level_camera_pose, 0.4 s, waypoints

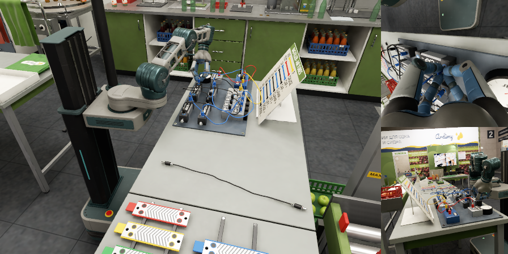R 48 661 1374, -12 82 -57, 82 41 41, 9, tips 0 -19 155, 9 0 152, 0 9 152, -15 0 155. Base. Camera 1584, 0 59 81, 100 1 0
R512665594488582443582541541009t500500500i500500500m500500500r500500500 B500500500

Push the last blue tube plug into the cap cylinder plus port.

R512666593490588453583533545000t500519489i481500486m500481486r526500482
